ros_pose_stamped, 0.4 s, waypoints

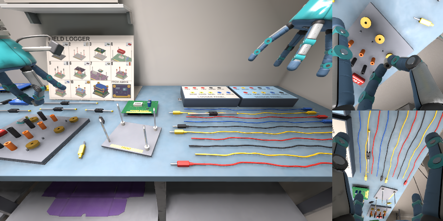R 467 -302 206, -4 18 -98, -83 54 13, 126, tips 0 -73 123, 72 0 123, 0 72 123, -72 0 123. L 401 321 136, 0 1 -100, -9 -100 -1, 6, tips 0 9 123, 79 0 121, 0 -10 123, -76 0 121. Base. Head 0 34. Camera 165 0 268, 83 0 -57, 0 -100 0
right_pose: {position: {x: 0.4669, y: -0.3015, z: 0.2064}, orientation: {x: -0.470, y: 0.877, z: 0.089, w: 0.028}}
right_gripper: {position: 0.1261}
right_thumb: {thumb_x: 0.0000, thumb_y: -0.0726, thumb_z: 0.1232}
right_index: {index_x: 0.0724, index_y: 0.0000, index_z: 0.1233}
right_middle: {middle_x: 0.0000, middle_y: 0.0724, middle_z: 0.1233}
right_ring: {ring_x: -0.0724, ring_y: 0.0000, ring_z: 0.1233}
left_pose: {position: {x: 0.4006, y: 0.3214, z: 0.1362}, orientation: {x: -0.999, y: 0.043, z: 0.000, w: 0.003}}
left_gripper: {position: 0.0063}
left_thumb: {thumb_x: 0.0000, thumb_y: 0.0092, thumb_z: 0.1227}
left_index: {index_x: 0.0795, index_y: 0.0000, index_z: 0.1209}
left_middle: {middle_x: 0.0000, middle_y: -0.0105, middle_z: 0.1228}
left_ring: {ring_x: -0.0757, ring_y: 0.0000, ring_z: 0.1214}
base: {forward: 0.0000, left: 0.0000, turn_left: 0.000}
head: {pan: 0.002, tilt: 0.600}

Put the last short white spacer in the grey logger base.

right_pose: {position: {x: 0.4671, y: -0.3019, z: 0.2062}, orientation: {x: -0.470, y: 0.878, z: 0.090, w: 0.027}}
right_index: {index_x: 0.0723, index_y: 0.0000, index_z: 0.1233}
right_ring: {ring_x: -0.0723, ring_y: 0.0000, ring_z: 0.1233}
left_pose: {position: {x: 0.3765, y: 0.1662, z: 0.1243}, orientation: {x: -0.998, y: -0.056, z: 0.000, w: 0.002}}
left_gripper: {position: 0.0000}
left_thumb: {thumb_x: 0.0000, thumb_y: 0.0009, thumb_z: 0.1175}
left_index: {index_x: 0.0836, index_y: 0.0000, index_z: 0.1181}
left_middle: {middle_x: 0.0000, middle_y: 0.0027, middle_z: 0.1154}
left_ring: {ring_x: -0.0753, ring_y: 0.0000, ring_z: 0.1215}
